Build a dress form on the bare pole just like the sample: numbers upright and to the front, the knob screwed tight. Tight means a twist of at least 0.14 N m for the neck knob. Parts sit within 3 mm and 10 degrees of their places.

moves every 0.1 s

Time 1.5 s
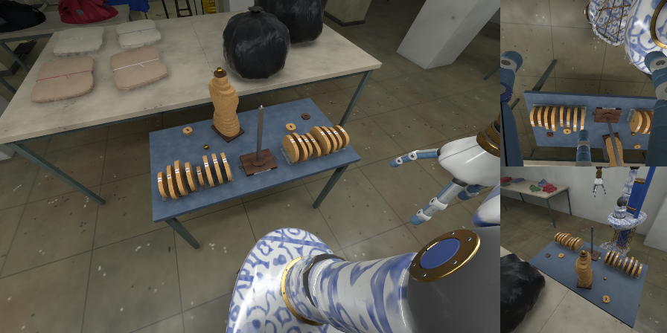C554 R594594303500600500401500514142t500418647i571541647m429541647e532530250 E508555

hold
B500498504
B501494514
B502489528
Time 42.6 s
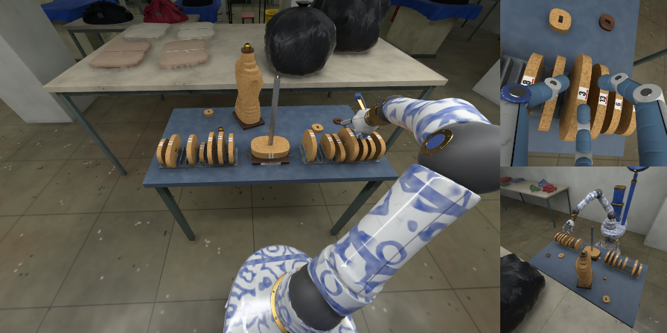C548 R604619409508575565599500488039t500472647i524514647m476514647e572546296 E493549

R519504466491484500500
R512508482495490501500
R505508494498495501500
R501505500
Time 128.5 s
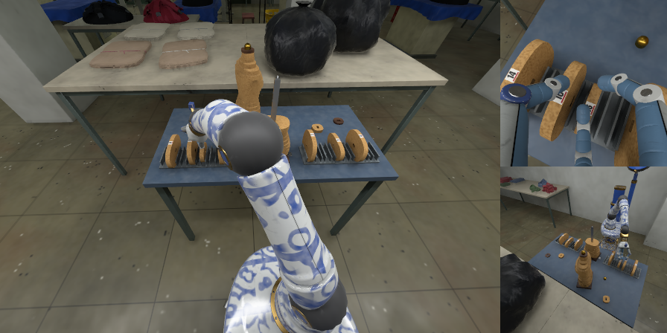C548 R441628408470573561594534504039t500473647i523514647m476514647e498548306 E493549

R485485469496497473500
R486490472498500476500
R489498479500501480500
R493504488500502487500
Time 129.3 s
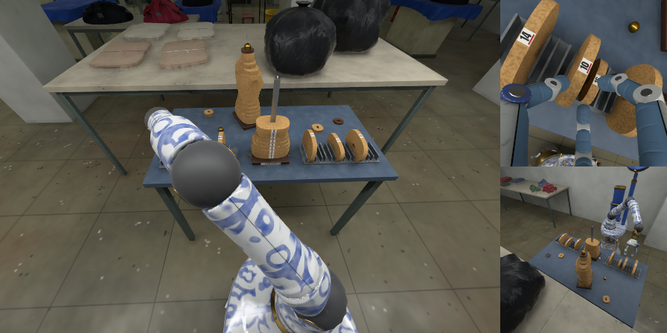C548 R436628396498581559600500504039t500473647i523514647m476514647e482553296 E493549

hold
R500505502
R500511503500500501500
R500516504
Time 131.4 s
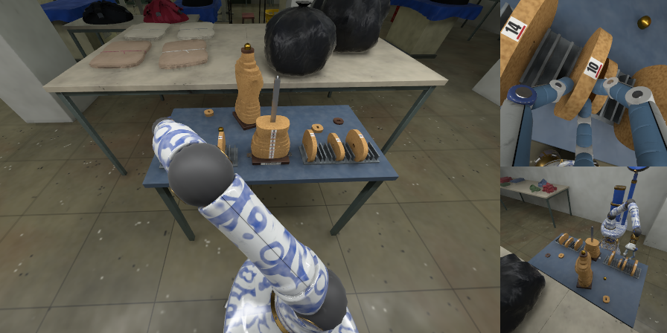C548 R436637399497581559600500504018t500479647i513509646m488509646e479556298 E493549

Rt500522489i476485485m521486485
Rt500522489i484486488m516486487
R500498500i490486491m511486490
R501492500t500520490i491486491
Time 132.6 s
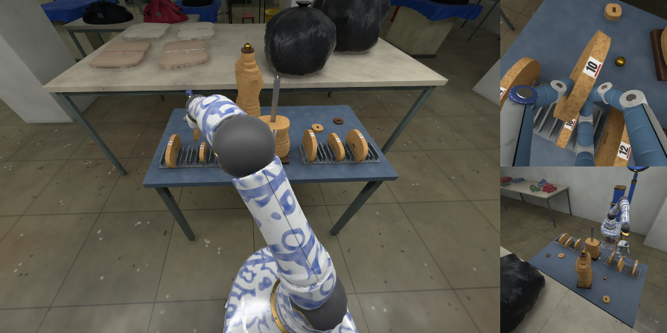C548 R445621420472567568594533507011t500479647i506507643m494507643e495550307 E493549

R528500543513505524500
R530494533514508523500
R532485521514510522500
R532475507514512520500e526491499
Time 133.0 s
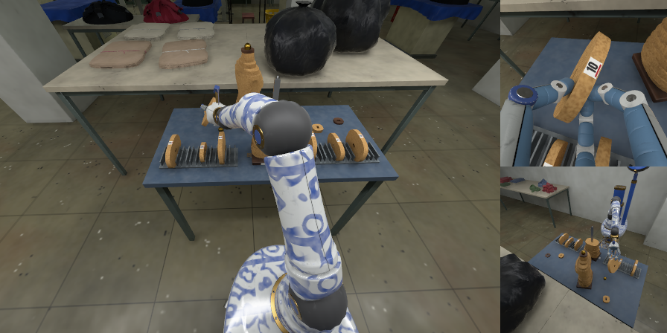C548 R459616433464541584579561504011t500479646i505508643m494508643e511550317 E493549

R533467498513514519500e515486486
R532462490512515519500e508484479
R533460486512516518500t500521490m514488489
R532458483512518516500
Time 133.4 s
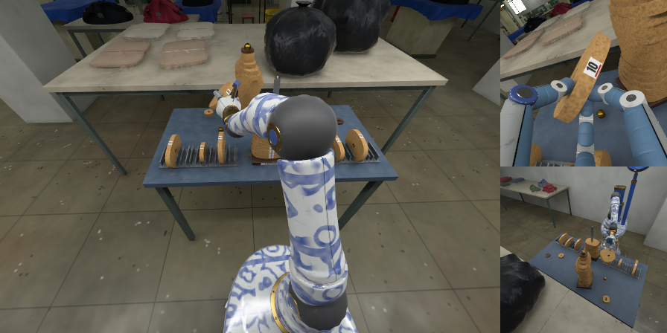C548 R473598429477516596560580501011t500480646i505508643m494508643e516543308 E493549

R532457481511519516500
R532457479511520515500
R532458478511521515500
R532459477511521514500
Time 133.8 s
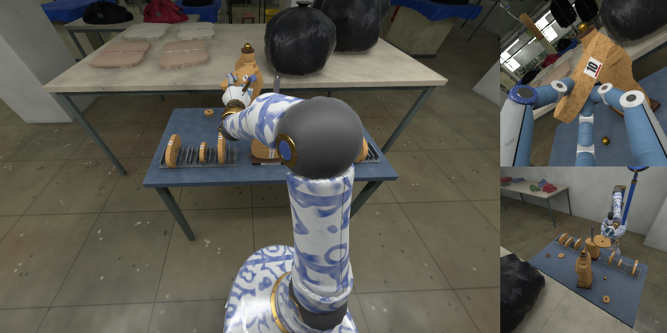C548 R489579420505498600541591500011t500480647i505508643m494508643e517537297 E493549

R532461476510522514500i486487489
R532465475509522514500
R531471475507523514500
R530478475506523515500
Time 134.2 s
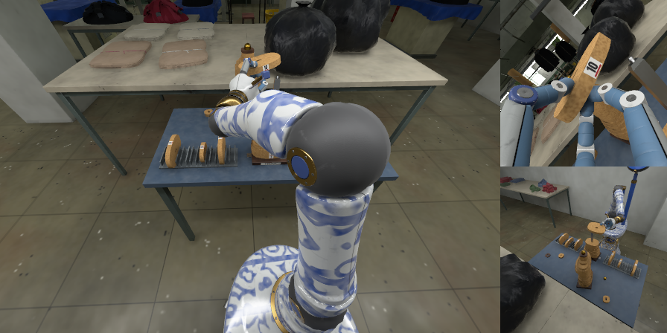C548 R504564408538491592521598501011t500480647i505508643m494508643e519535289 E493549

R528485476504522514500
R522496481503518512500
R515506486502514509500
R507510493501509505500
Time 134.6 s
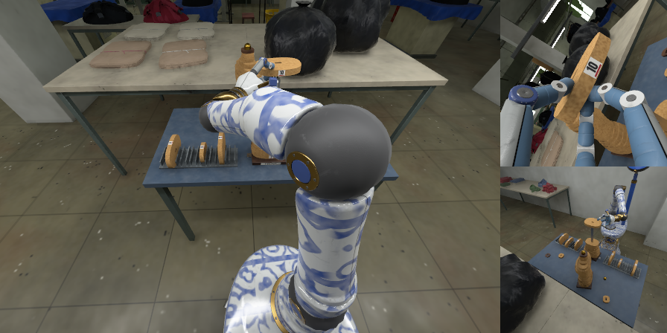C548 R514564400560495580506600502011t500480647i505508643m494508643e519534288 E493549

R502509498
R500506501
hold
hold
hold
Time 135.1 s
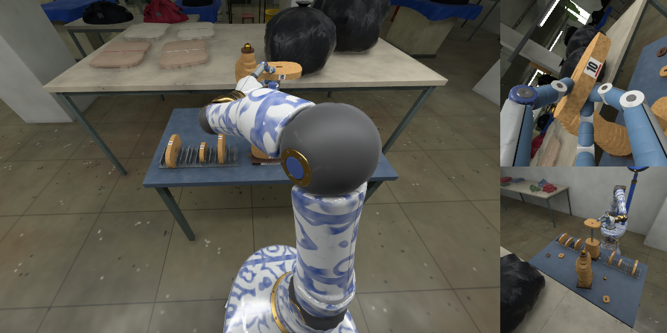C548 R514566400562495579505600502011t500480647i505508643m494508643e518535289 E493549

hold
R499502500501500501500
R499505501502501501500
R499507501
R500510500
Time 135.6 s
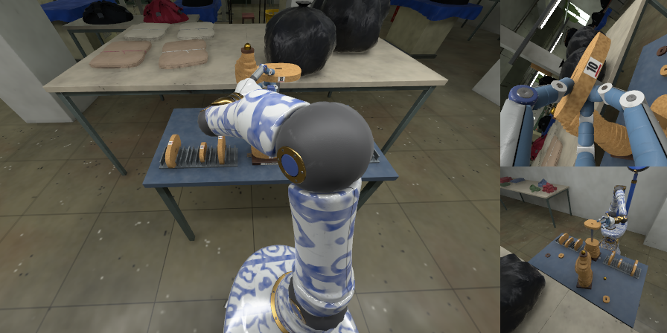C548 R513568400562494578505600504011t500480647i505508643m494508643e517536291 E493549

R500513500501500500500t500520490i486488489m514488489
R500516501t500514493i493492494m507492494
R500520500t500502498i507500501m493500501
R500529499t500494500i517506504m484506504
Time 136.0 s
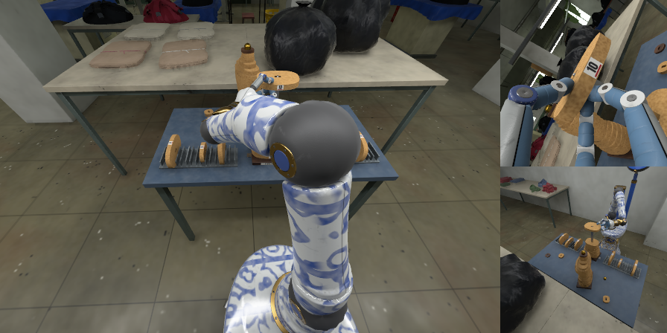C548 R513575400562493578505600505012t500479646i506508643m493508643e515537294 E493549

R500539500t500493500i519507504m482507504
R500545501t500493500i518506503m483506503
R500547501t500497500i507502501m492502501
R500545500499500501500i501500500m498500500
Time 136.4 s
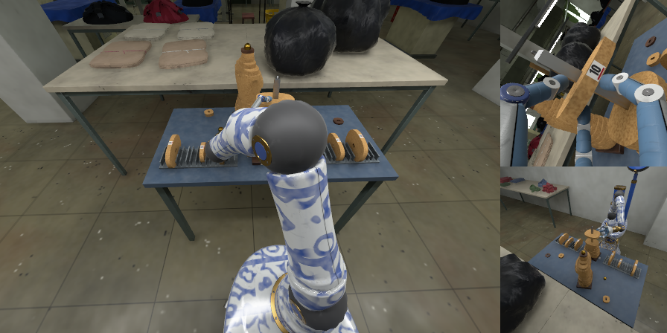C548 R513593400562493578505600505043t500471646i526515647m475515647e509542303 E493549

R500540500
R500528500m502499500
R500516500t500501500
R500507499i499499500
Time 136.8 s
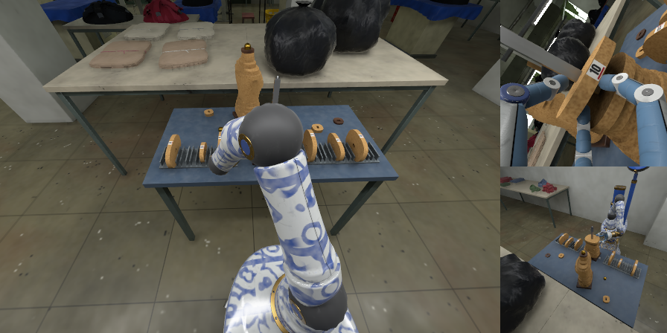C548 R513606400562494578504600505041t500472646i525515647m476514647e505547309 E493549

R500502500
hold
Rm500502500
R500500499
R499500495m500503500
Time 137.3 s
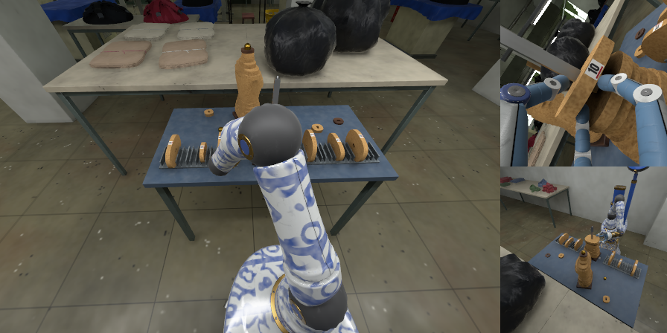C548 R513607400562494578504600504039t500472646i524514647m476512647e505547309 E493549

R497500490
R494500483m501503500
R495499477499501499500m500500499
R504500476496501497500m500499500
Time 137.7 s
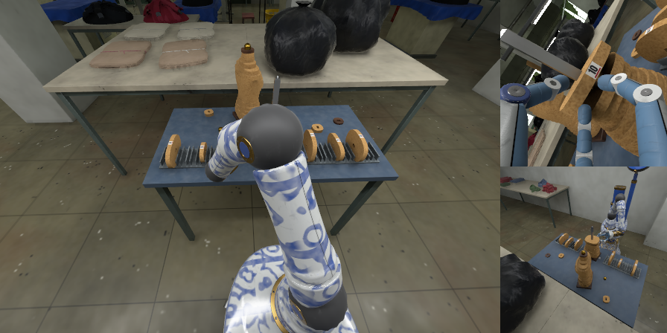C548 R512607393562494578505600504040t500472646i524514647m477515647e505545306 E493549

R516503479492500493500
R535506489486499488500
R550508499482498485500
R556507510480497483500
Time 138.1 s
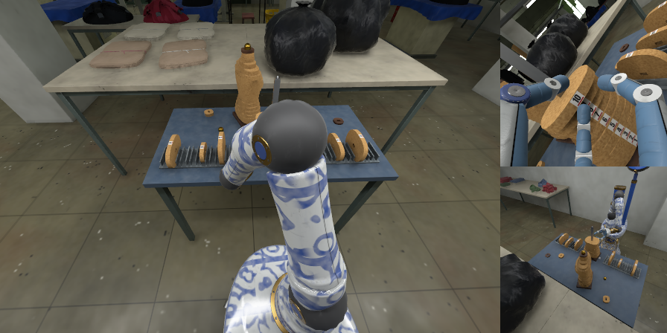C548 R525609388560499580521597485039t500472646i524514647m476514647e511540301 E493549

R554504518480496482500
R551501524480495482500
R548499527481493482500
R543498529481492483500
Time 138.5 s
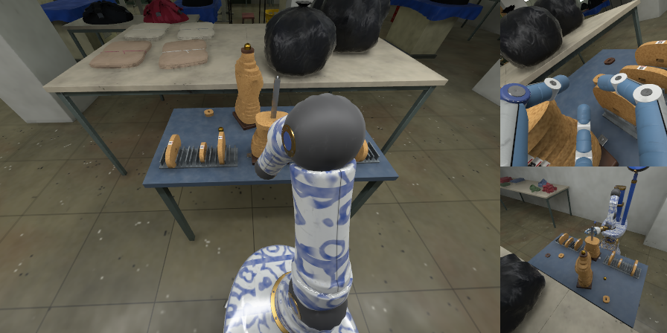C548 R548611398555508583548579461039t500472646i524514647m476514647e521538301 E493549

R539499530481492483500
R535501530481491482500
R532503529481490483500
R529505528481490483500
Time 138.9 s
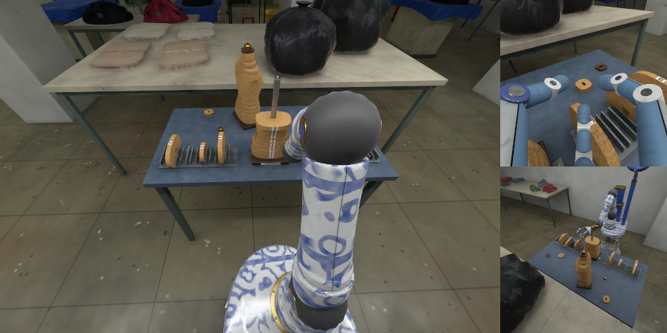C548 R563612411548519586570550449039t500472646i524514647m476514647e526539303 E493549

R526508527481489483500
R523511526481489484500
R520515524480490485500e500511519
R513519522479490486500
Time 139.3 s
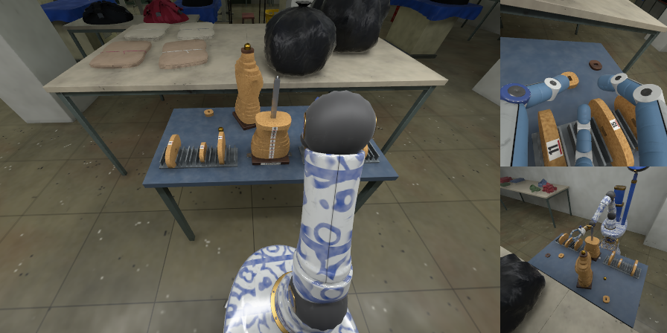C548 R573618422542534585586515452039t500472646i524514647m476514647e528543311 E493549

R507520520478490487500
R502515512478490490500
R496509503477490493500
R492499488477488498500
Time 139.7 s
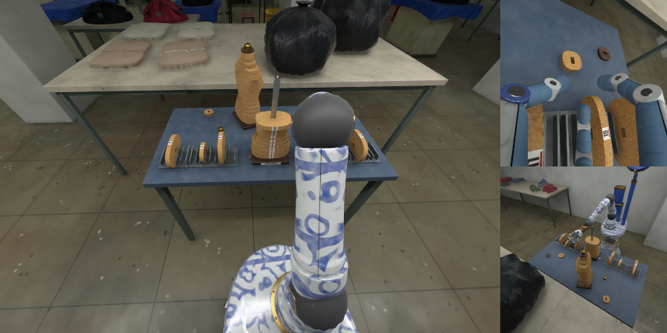C548 R574626427536555575593487465039t500472646i524514647m476514647e525547317 E493549

R489490475478487503500
R489483461482485507500
R487482454485483511500
R489487456490484512500
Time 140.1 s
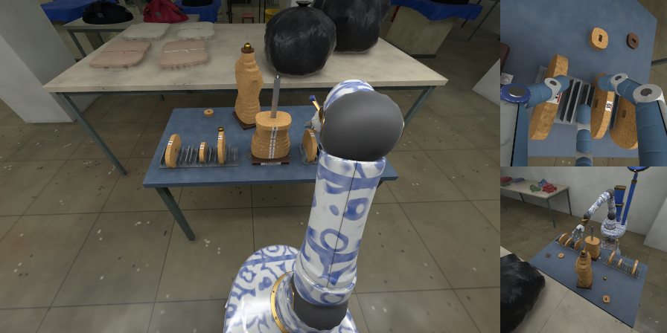C548 R569621412515576563599488490039t500473646i524514647m476514647e535538302 E493549

R490495465494487512500
R493502480497492508500
R497505493498496504500
R499505500
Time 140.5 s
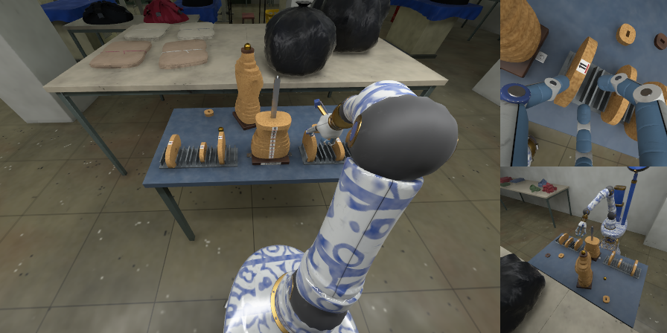C548 R566621401499581559600499504039t500473646i524514647m476514647e540536295 E493549

hold
hold
hold
R501505501
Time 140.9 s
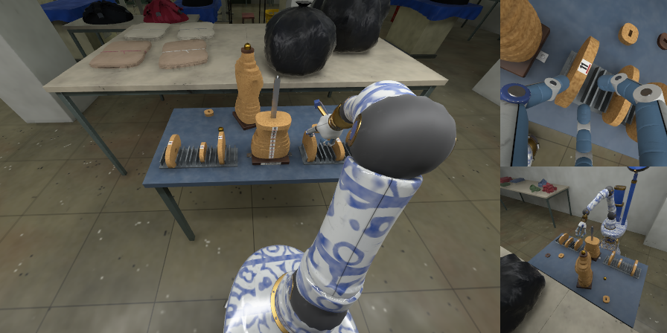C548 R566622402498581559600500504039t500473646i524514647m476514647e540536296 E493549

R501510501501500501500
R501514502
R501515503
R499516504
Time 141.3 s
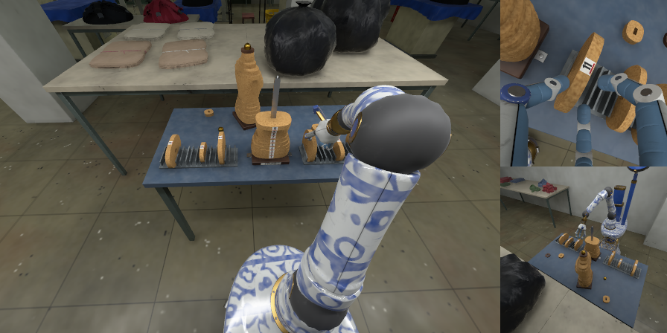C548 R566628403497581559600500504039t500473646i524514647m476514647e542537299 E493549

R500515504
R500513503
R500510502
R500506501
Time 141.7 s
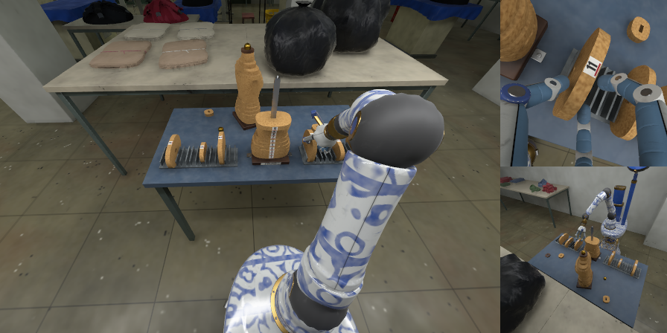C548 R566634404497581559600500504039t500473646i524514647m476514647e543539302 E493549

hold
hold
Rt500502500i497498500m503498500
Rt500504500i495497500m504497500
Rt500504500m505497500
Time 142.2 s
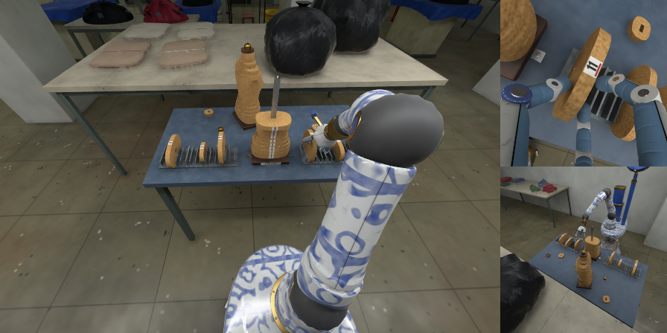C548 R566634404497581559600500504033t500475646i521512647m479512647e543539302 E493549

Rt500504500i495497500m505497500
Rt500504500i495497500m505497500
Rt500504501i495497500m505497500
Rt500499500i499499499m505497499
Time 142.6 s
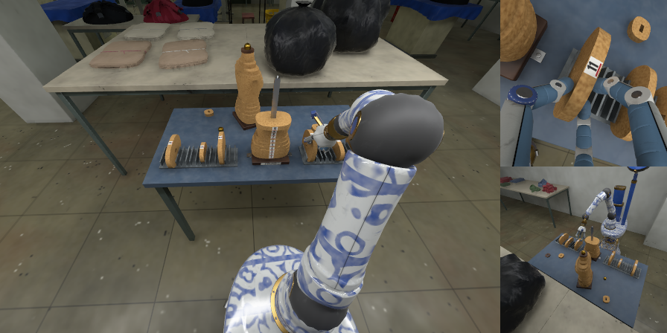C548 R566634404497581559600500504024t500478647i516510647m484510647e543539302 E493549

Rm505497499
Rm505496499
Rt500506498i495497498m504497498
Rt500515495i486492493m511493493
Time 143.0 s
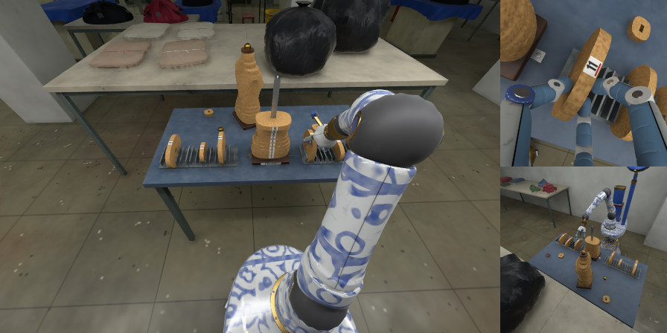C548 R566634404497581559600500504020t500477647i514509646m489508646e543539302 E493549

Rt500521491i478488487m518489487
Rt500521490i481487487m518486486
R500498500t500521489i488486490m513486489
R500492500i490486492m512485490
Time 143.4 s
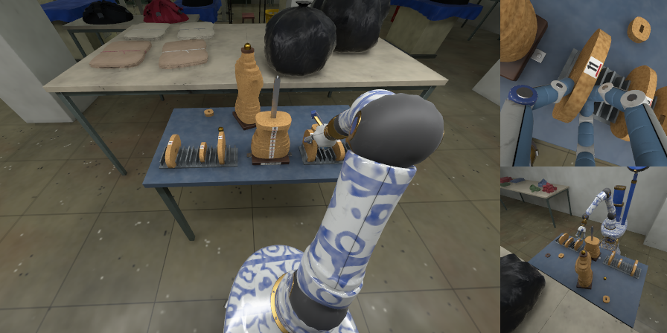C548 R566633404497581559600500504011t500480646i506508643m494508643e543539302 E493549

R500485499t500520490i491486492m511485490
R500474500500501500500i491485491
R499464502501502500500
R498457508502505500500m510484491
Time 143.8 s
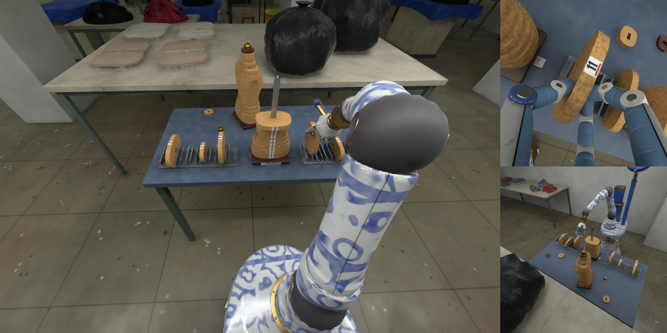C548 R566620405498580560600501502011t500479646i506507643m494507643e540537298 E493549

R498455516505510501500i492485492m509484491
R497461530508515501500
R498469543511519501500
R499483554515520500500t500521489i493484492m508484491
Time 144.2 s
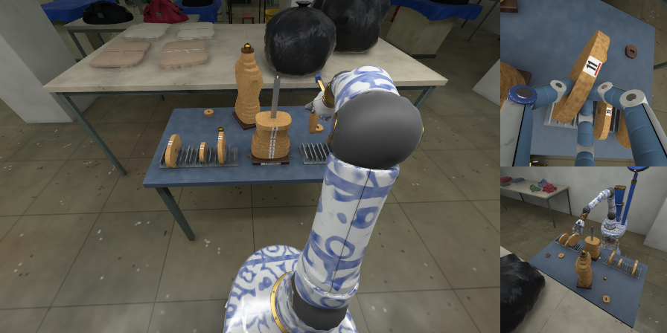C548 R565605420512571569598504479011t500479647i506507643m494507643e535537300 E493549

R500494558518519500500
R500502556521517501500t500522489i494484492m507484492
R500505549523515502500t500521490i486489489m515489488
R500503535525512504500
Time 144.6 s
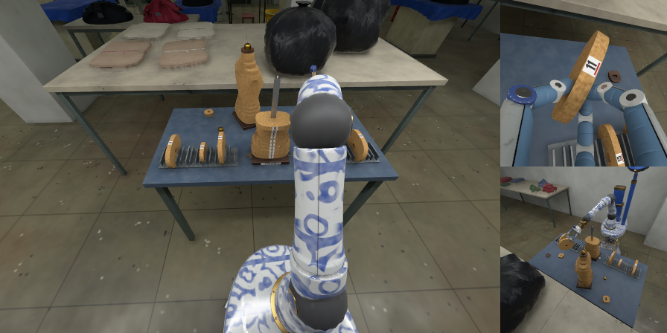C548 R566605443529549582590517459010t500478647i506507643m495507643e525547316 E493549

R499498521526509507500
R498489504525508511500
R494482492523506514500
R490474481522506516500
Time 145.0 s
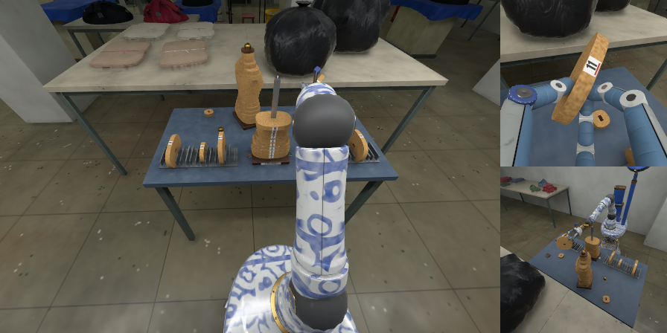C548 R563598444532523592579547461010t500479647i506507643m495507643e526547317 E493549

R487469475521506517500
R482466470520507517500
R480464465519508518500i486488489
R477464462518508518500
